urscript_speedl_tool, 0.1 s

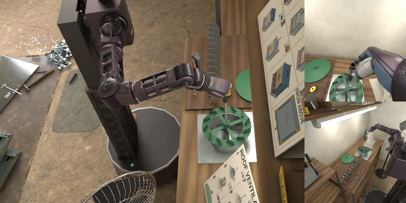R 83 1020 842, 24 86 45, 90 -3 -43, 6, tips 14 25 104, 13 49 105, 6 38 53, -8 36 47, -18 35 43. Base. Camera 1356, -14 77 62, 98 18 0

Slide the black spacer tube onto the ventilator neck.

speedl(in_tool([0.004, 0.000, 0.002, 0.00, 0.00, 0.00]), a=5)
rq_move(255)
set_thumb([0.000, 0.000, 0.000])
set_index([0.000, 0.000, 0.000])
set_middle([0.000, 0.000, 0.000])
set_ring([0.000, 0.000, 0.000])
set_little([0.000, 0.000, 0.000])
set_base([0.000, 0.000, 0.00])
